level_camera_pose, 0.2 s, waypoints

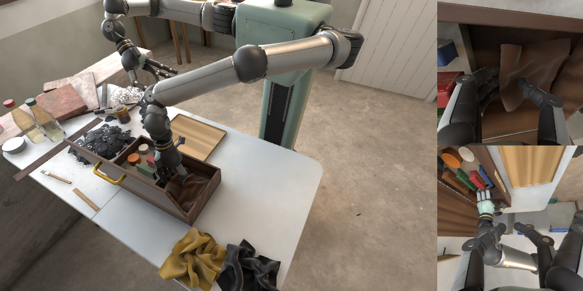R -256 469 711, 52 66 -54, 67 7 74, 13, tips 0 -16 145, 23 103 129, 0 14 147, -23 103 129. L -183 693 468, 9 97 -21, 85 -18 -49, 26, tips 0 23 145, 23 -21 147, 0 -21 147, -23 -21 147. Base. Camera 729, -3 74 67, 100 4 0
R436617428552566446567507574013t500500500i500500500m500500500r500500500 L454673367509597479585482451026t500500500i500500500m500500500r500500500 B500500500

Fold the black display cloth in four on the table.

L454673367502599483586490451027t500501500m500499499
